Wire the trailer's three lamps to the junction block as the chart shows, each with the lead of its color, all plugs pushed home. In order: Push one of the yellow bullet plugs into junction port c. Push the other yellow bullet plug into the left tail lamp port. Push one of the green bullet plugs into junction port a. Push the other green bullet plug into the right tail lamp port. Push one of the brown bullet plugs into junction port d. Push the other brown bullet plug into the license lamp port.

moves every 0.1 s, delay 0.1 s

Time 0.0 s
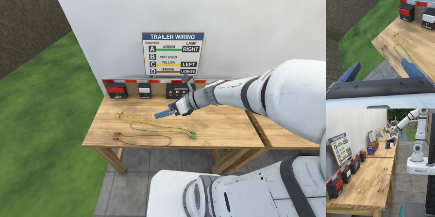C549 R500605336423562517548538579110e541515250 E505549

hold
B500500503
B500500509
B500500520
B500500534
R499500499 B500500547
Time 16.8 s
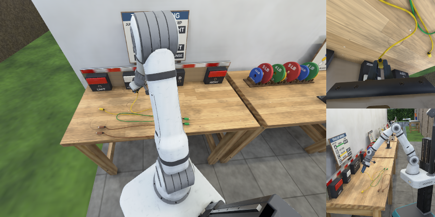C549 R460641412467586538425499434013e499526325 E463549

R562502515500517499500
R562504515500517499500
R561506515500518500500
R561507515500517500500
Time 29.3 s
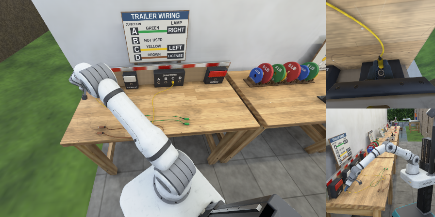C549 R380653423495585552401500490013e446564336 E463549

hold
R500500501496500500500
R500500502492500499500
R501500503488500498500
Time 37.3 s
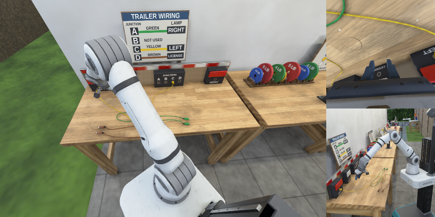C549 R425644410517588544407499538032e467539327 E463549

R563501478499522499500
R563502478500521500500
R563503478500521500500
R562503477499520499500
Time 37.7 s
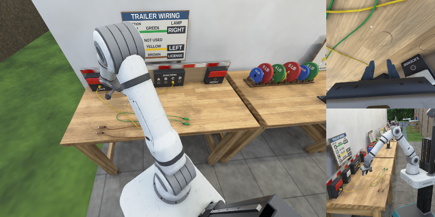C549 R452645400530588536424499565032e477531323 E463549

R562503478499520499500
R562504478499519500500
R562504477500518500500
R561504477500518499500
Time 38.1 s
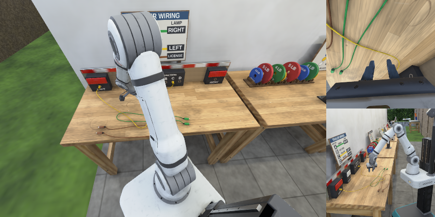C549 R482646389539589525448499585032e490525319 E463549

R561504477499518499500
R561505478499518500500
R562505478500517500500
R561505477500516499500
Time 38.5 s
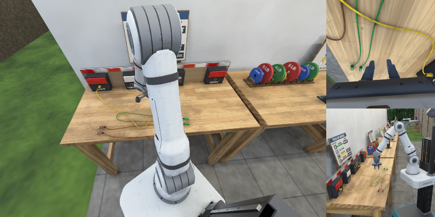C549 R504648381544589515469500595032e498523317 E463549

R559505478500517499500
R555505480500517499500
R546504483499514499500
R534503487499511499500
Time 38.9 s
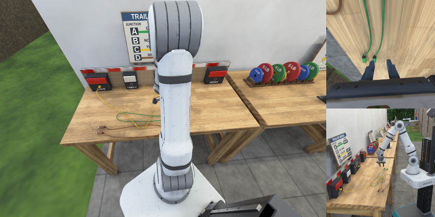C549 R531650370546588503495500600032e509522316 E463549

R519502493500506500500
hold
hold
hold
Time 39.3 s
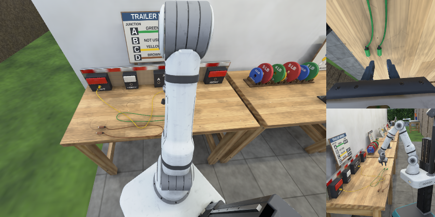C549 R538651368546589499503500600032e511522317 E463549

hold
R501508500500502499500
R501516499500504500500
R501521499500504500500
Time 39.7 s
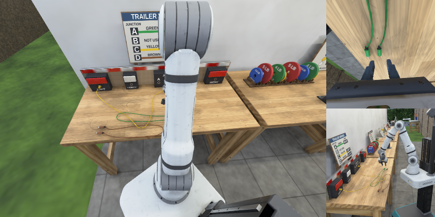C549 R538653368547588498505500600032e511523320 E463549

R501520499500503500500
R500519499
R500517500
R500510500
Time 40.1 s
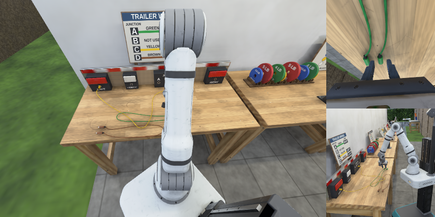C549 R539661367547588496508500600032e511526326 E463549

hold
hold
R500500500500500500468
hold
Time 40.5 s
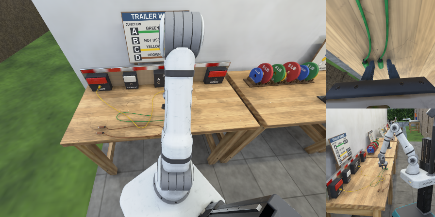C549 R538663367547588496508500600032e511528329 E463549

hold
hold
hold
hold
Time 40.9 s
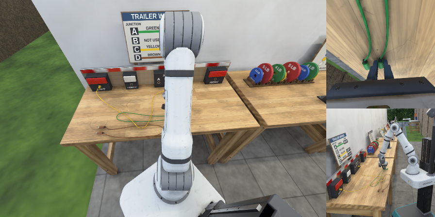C549 R538663367547588496508500600013e511528329 E463549

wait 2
R500490500
R499479501500497500500
R497471505500488500500
R494470510500480500500
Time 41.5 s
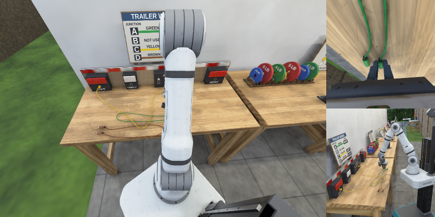C549 R538658368547588498504500600013e511524321 E463549

R489475517500475500500
R484482523500472500500
R478489532500471500500
R473494537500471500500
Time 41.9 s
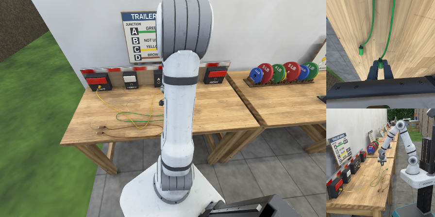C549 R533648376544588515467500594013e509520313 E463549

R471497539500471500500
R471499538500471500500
R472500536501472500500
R472500536501472500500
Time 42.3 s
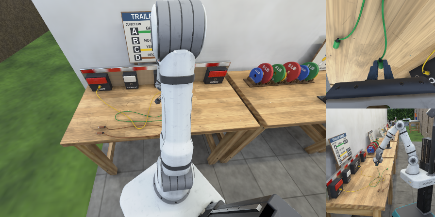C549 R522647390535589530434501575013e507522316 E463549

R471500535500471500500
R473499535500472500500
R478499529500477501500
R483499522500483501500
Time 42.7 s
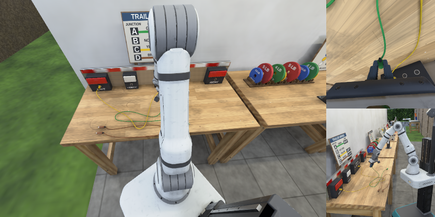C549 R510647406520589542409501542013e506524321 E463549

R485500518500485500500
R485500517500486500500
R487501518500486500500
R488502518500486500500
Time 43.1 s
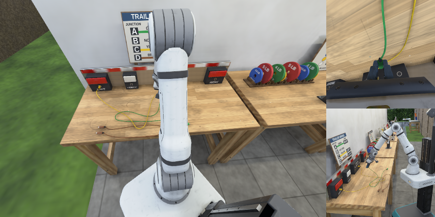C549 R503647414509589545402501519013e505526326 E463549

R489502518501486500500
R488503518501486500500
R488505524500488500500
R488509529500491500500
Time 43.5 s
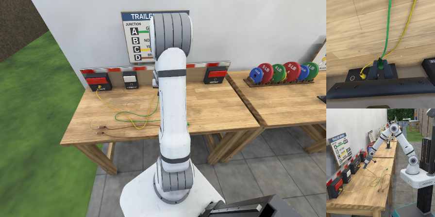C549 R497648422500589546400500499013e505529331 E463549

R490512529500495500500
R494511524
R498506514
hold
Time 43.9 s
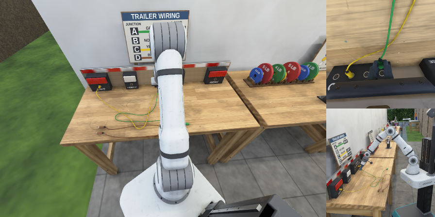C549 R493653435496589546400500490013e504537341 E463549

hold
hold
R500500500
R500500501
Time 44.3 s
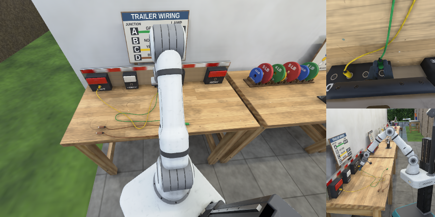C549 R493653435496589546400500490013e504537341 E463549

R499500506500499500500
R498499512
R498500514
R499500513
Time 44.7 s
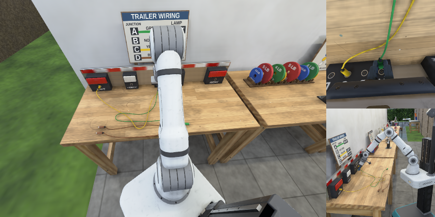C549 R493653439495589546401500490013e503539344 E463549

R499500511
R499499510
R499499510
R499500509
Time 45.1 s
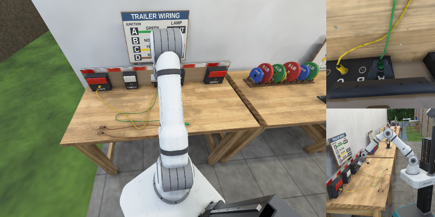C549 R492653443496589546401500490013e503540346 E463549

R498500511
R498500512
hold
R499500507502499501500
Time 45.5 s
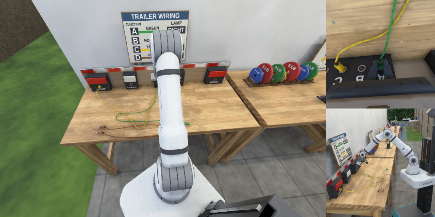C549 R492653446496590544401500490013e503542348 E463549

hold
hold
R499500502
R499500499
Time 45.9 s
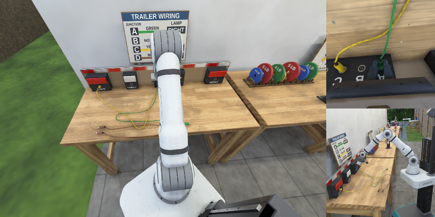C549 R492653446495589544401500489013e503542348 E463549

R499500498
hold
hold
R499500499499500500519
R499500500
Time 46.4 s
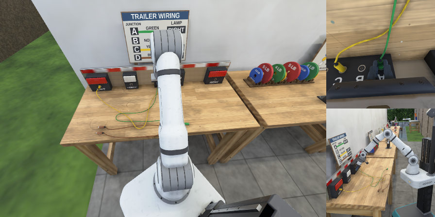C549 R492653445495589546401500489013e503542347 E463549

hold
hold
hold
hold
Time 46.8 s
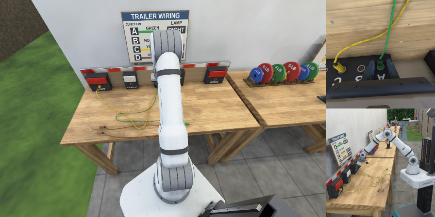C549 R492653445495589545401500489032e503542347 E463549

hold
hold
R501492492
R503485484500501500500
R507481473501505500500
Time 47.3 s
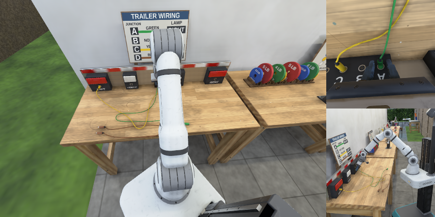C549 R492650442495589546401500490032e504539344 E463549

R511483468500509500500
R512488471500511500500
R513494477500513500500
R512498480500514500500
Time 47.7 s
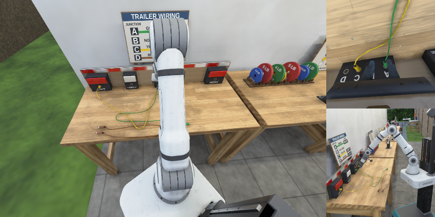C549 R497645431501588547400500503032e504532336 E463549

R512498479500515500500
R517497471500519500500
R521497465500524500500
R522498464500527500500
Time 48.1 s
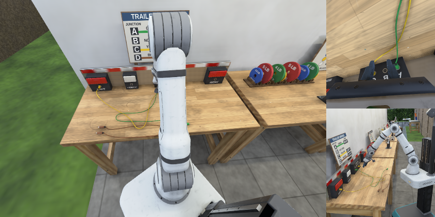C549 R505644418515588544406500533032e505527327 E463549

R521500466500527499500
R520501465500527499500
R521502463500527500500
R523503461500528500500
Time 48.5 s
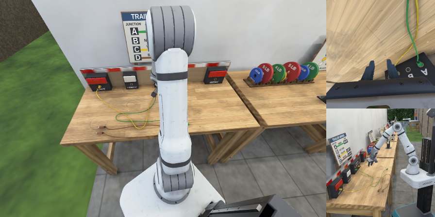C549 R512644405530588537422500563032e504524322 E463549

R523504459500528500500
R523505456500527500500
R525505454500527500500
R526506453500527499500
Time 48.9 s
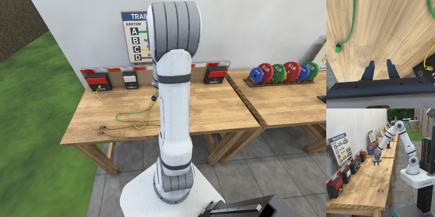C549 R524646385544588520458500591032e506521315 E463549

R526508452499527499500
R525508451499526500500
R524508454500524500500
R518506463500519500500
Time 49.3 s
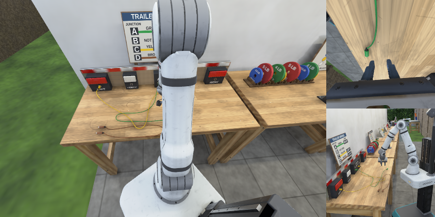C549 R534649366549587505490500600032e508520312 E463549

R512505475500514500500
R506503487500508499500
hold
R500500500499500500500
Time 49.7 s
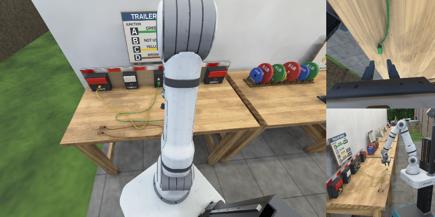C549 R538650357549587496508499600032e510520311 E463549

hold
hold
R499508500
R498517501
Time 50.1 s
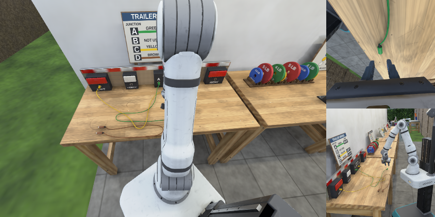C549 R538651358549587496508500600032e510520313 E463549

R498521501
R498520500
R499519499
R500517500
